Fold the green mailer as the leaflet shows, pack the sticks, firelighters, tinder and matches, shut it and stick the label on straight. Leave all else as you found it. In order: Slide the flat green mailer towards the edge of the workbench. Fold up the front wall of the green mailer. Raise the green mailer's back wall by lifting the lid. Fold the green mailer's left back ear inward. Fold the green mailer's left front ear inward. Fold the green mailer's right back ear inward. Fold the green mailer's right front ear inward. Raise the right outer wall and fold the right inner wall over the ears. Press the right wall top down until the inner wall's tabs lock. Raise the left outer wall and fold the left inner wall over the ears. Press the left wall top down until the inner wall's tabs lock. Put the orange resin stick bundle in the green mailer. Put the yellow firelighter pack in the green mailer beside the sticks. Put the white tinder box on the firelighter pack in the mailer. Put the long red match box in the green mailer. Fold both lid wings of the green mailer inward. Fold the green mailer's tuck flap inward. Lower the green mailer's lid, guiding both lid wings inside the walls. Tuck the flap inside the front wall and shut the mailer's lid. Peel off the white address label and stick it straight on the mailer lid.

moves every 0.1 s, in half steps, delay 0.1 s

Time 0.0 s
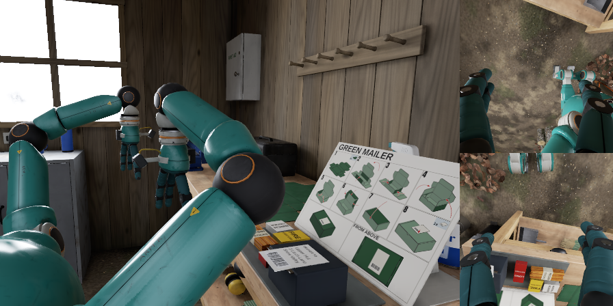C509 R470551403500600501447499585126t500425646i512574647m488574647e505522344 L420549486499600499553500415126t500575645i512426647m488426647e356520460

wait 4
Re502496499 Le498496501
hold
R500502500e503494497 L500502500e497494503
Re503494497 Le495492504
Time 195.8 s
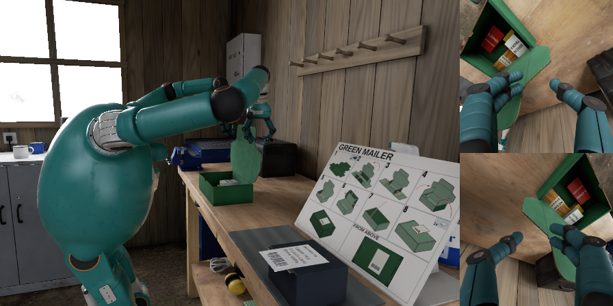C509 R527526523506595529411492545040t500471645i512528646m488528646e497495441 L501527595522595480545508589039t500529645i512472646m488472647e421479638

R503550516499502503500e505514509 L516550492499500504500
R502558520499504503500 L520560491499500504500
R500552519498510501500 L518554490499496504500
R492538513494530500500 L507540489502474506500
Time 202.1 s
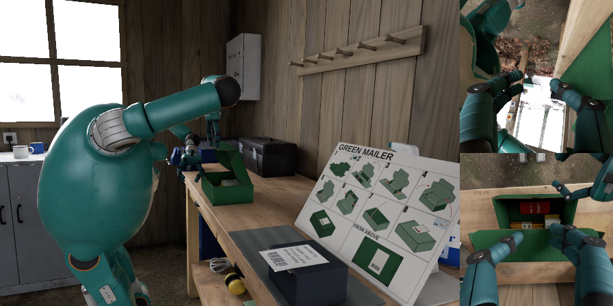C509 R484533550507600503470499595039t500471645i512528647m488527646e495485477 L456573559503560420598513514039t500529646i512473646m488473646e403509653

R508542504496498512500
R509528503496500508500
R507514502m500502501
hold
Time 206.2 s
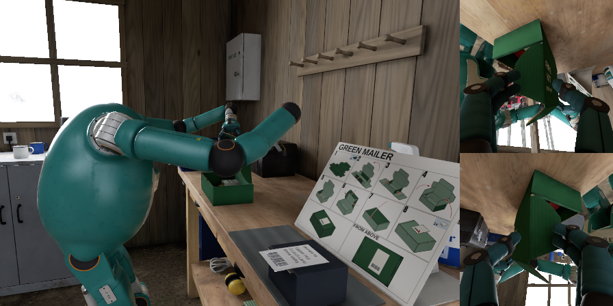C509 R523542519462570560425515436048t500467645i512532647m488532647e496528434 L500542598499569428598486485048t500533645i512469646m488468646e431526640

R475502532 L503508470
R474502530 L496504470
R482502516 L493502466
Rm500499499 L493500466
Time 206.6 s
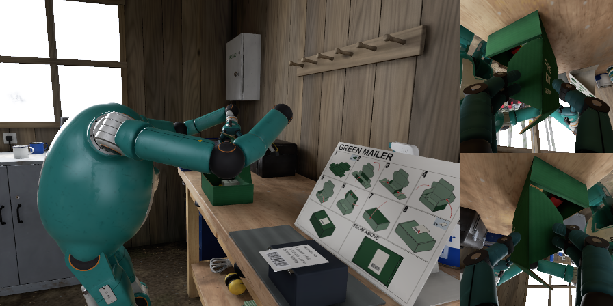C509 R517543525462570560425515436048t500467645i512532647m488532647e497530436 L500544590498569428598486484048t500533645i512469646m488468646e432529639

R500498500 L495500478
hold
L500500500
hold
hold
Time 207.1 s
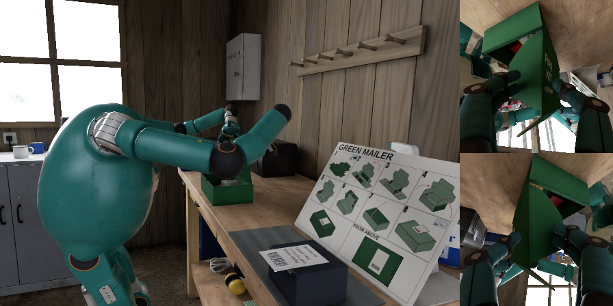C509 R518543525462570560425515436047t500467645i512532647m488532646e497530436 L500544587498569428598486484048t500533645i512469646m488468646e432530639

R494502508502500499500t500504500i500496500m500496500 L497502491499500498500t500496500i500504500m500504500
R488504515503500497500i500495500 L494504483499498496500i500505500m500505500
R481508513504500492500t500504500i500495500 L487508481499498492500t500496500e479506513
R477510508506500492500t500504500i500495500m500496500 L478512484501498489500t500495500i500504500m500504500
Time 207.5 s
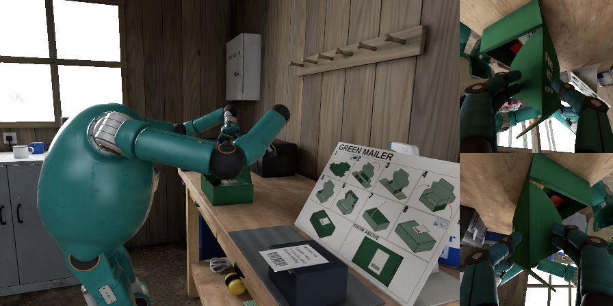C509 R516543527463570561425517436042t500471645i512529647m488530646e496532435 L499544585500569427598484485042t500530645i512472646m488470646e430531640

R470514497507500489500t500502500i500498500m500499500 L468516485500500487500m500504500
R461518490508500487500t500504499i500497499m500497500 L460520488499500484500t500495499i500503499
R460524486511500484500e472520446 L459524490498500480500t500497499
R461530485513500483500 L461530492497500478500t500495499i500504499m500505499
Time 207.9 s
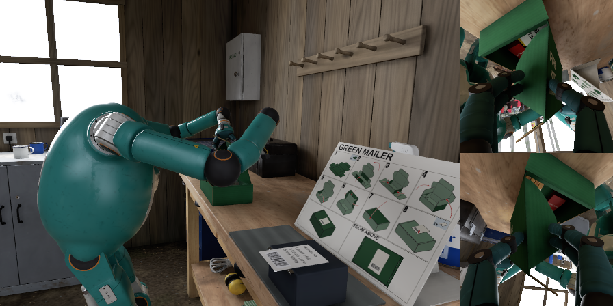C509 R509547526470569565427528437036t500473645i512525646m488529646e492536427 L492548582508568427595473486036t500527645i512475646m488472646e419536645

R463536485513500483500t500504499i500497499m500496499 L463534495497500478500
R467538483515500482500 L465538497498500480500
R475538481515500482500i500498500m500496499 L469540502498500480500t500495499i500502500e443554500
R482536478512500485500t500504500 L475536506496500482500e460602469
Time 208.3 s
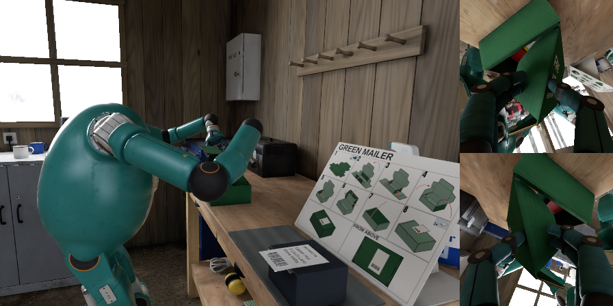C509 R502554523480565573433545441033t500474644i512522645m488527646e483542415 L484555581520565426589457486032t500525645i512478645m488475646e405544648

R489522487508500491500m500497500 L485524507497500491500m500503500e482586466
R496508495i500499500m500497500 L495510504t500496499i500501500m500503500e495534485
Rt500504499i500498500m500497500 Lt500502501i500496501m500499501e501506497
Rm500497500 L500500500500500500500
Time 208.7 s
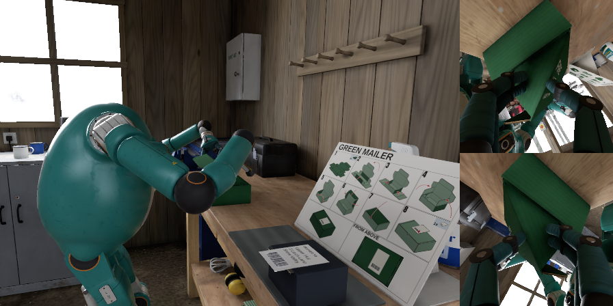C509 R500558520483563576436551443031t500476645i512522646m488525646e480544412 L481559582525562425586451487028t500523644i512480645m488477646e403555643

Rt500504499i500498500m500497500 Lt500503501
Rt500504499 Lt500502501
Lt500502501
R500500500t500502500m500498500 L500500500t500501500
R502500499i500501501m500499500 Lt500499500
Rt500501500i500502501 L499500498
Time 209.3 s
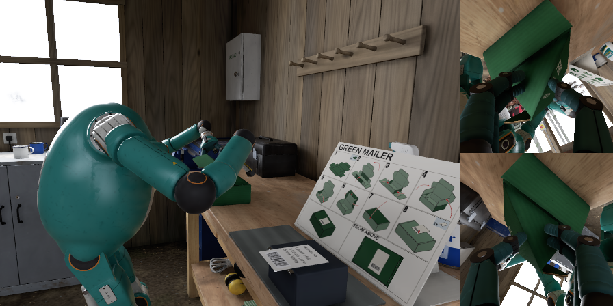C509 R500558520483563576435551443028t500477645i512520646m488523646e480544412 L481559582525562425586451487034t500527646i512476646m488476647e403556643

R503502501t500498501i500504501m500501501
Rt500497501i500504501
Ri500503500m500501500 Lt500499499
Rt500498500i500502500m500501500
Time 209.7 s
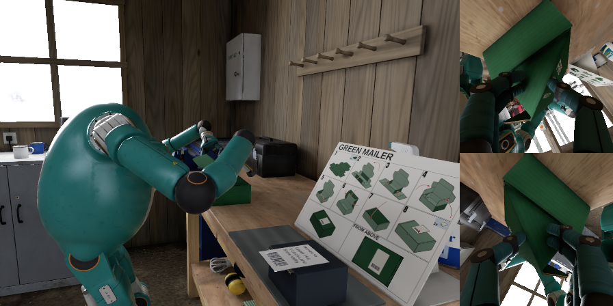C509 R500558520483563576435551443032t500475646i512523647m488524647e480544412 L481559582525562425586451488033t500526646i512476646m488476647e403556643

hold
Rt500500499
Rt500501500
hold
R498500501
hold
Lt500498500
R500500500
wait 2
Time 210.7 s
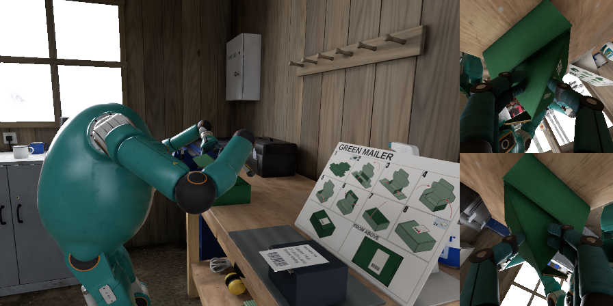C509 R500558520483563576435551443033t500474646i512524647m488525647e480544412 L481559582525562425586451488033t500526646i512476646m488475647e403556643

L498502501
hold
hold
R502484487t500497500i500503500m500503500 L500502500
R505468475498500501500t500487500i500512500m500511500
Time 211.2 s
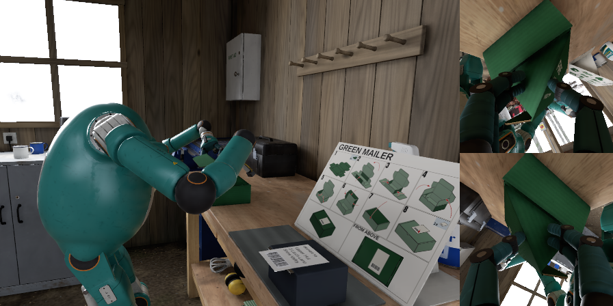C509 R500557519483563576435551443034t500474646i512525647m488525647e479544411 L481559582525562425586451488033t500526646i512476646m488475647e402556643

R498456482489502506500t500482500i500517500m500517500
R490450495478508511500i500515500
R479444513465512514500 Lt500498500
R468442530453516518500
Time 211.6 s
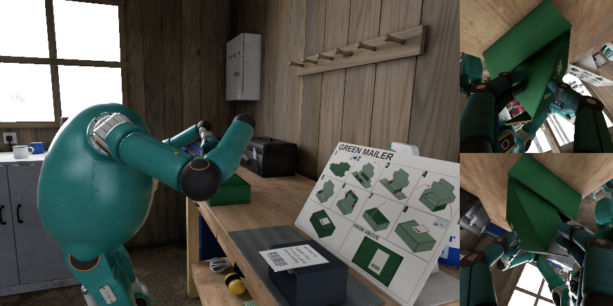C509 R499548517482570569430540441065t500458646i512540647m488540647e482537412 L481559582525562425586451488033t500526646i512476646m488475647e402556643

R458450552444524516500e577420613
R452464571437532512500e574418648
R451480588436538504500 Lt500498499
R451492594439538499500
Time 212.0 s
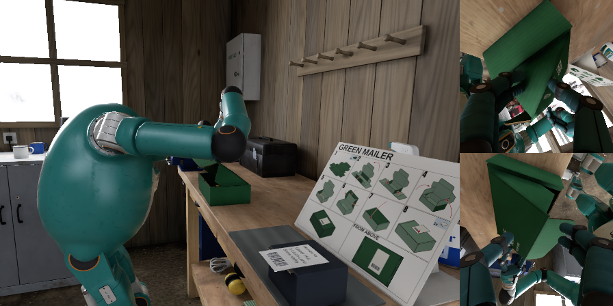C509 R488539532486594532414504450069t500456646i512542647m488542647e501514445 L481559582525562425586451487033t500526646i512476646m488475647e403556643

R455502587446534497500e507426668 Lt500498499
R464504571456528495500e488424635
R475512546470520497500e483440583
R485524526483512499500e488474546
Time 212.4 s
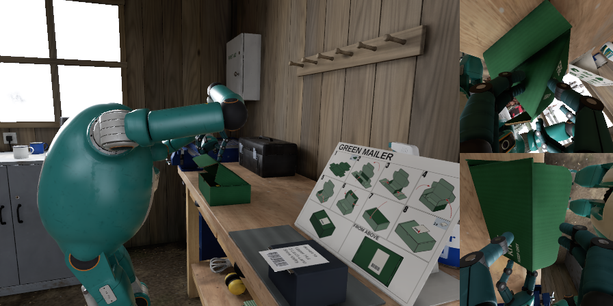C509 R481540546491600503405492468069t500456646i512542647m488542647e500502471 L481559582525562425586451487033t500526645i512476646m488475647e403556643

R491532511494506500500
R494534502
R497524499 Lt500498500
hold
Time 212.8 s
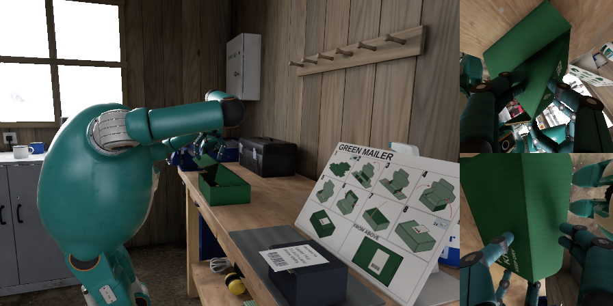C509 R479547548491600498404491473069t500456646i512542647m488542647e499501477 L481559582525562425586451488033t500525645i512476646m488475647e402556643

hold
R500500500
hold
Le508522487
Le517546469
Lt500499500e522554459
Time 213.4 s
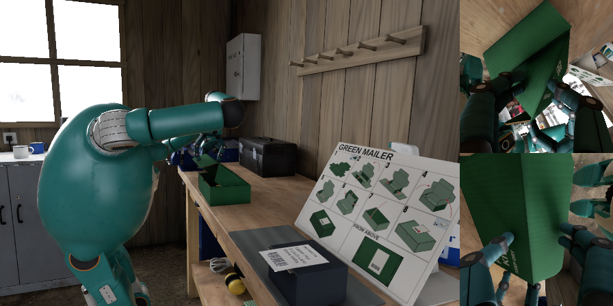C509 R479547548491600498404491473069t500456646i512542647m488542647e499501477 L481559582525562425586451488032t500525645i512476646m488475647e404560640

Le525550454
Le528546451
Le529542448
L501500497e531538448
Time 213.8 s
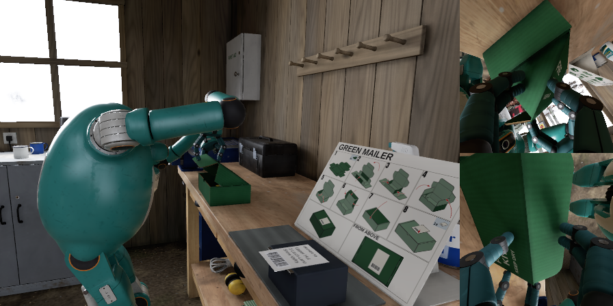C509 R479547548491600498404491473069t500456646i512542647m488542647e499501477 L481559582525562425586450488033t500525646i512476646m488475647e410571629

L501498504e527526460
L499490521e508498499
L502482537e497474530
L517480545502500499500t500501500e518478511
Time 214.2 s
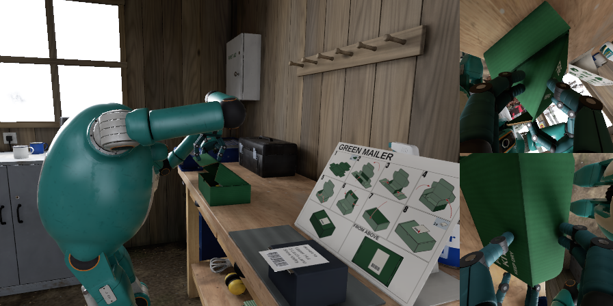C509 R479547548491600498404491473069t500456646i512542647m488542647e499501477 L481558585525562425586451488032t500525645i512476646m488475647e413571628

Rt500501500 L535486541501498502500e553494470
L554494529503496509500e550476492
L565500512506490519500e537444530
L570498488511480534500e542422539
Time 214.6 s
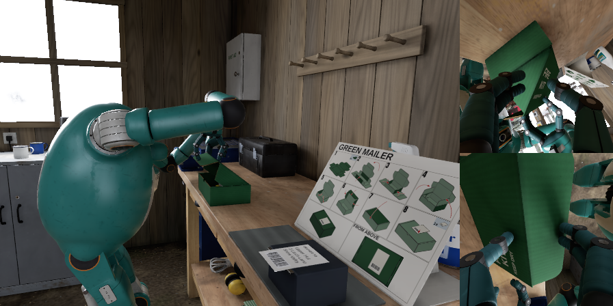C509 R479547548491600498404491473069t500456646i512542647m488542647e499501477 L488556593524563426588453488033t500525645i512476646m488475647e421568626

L574498463514474548500e561404524
L582502448517468558500e582388505
L587508444516466560500e592392478
L583528452503472554500e590430447
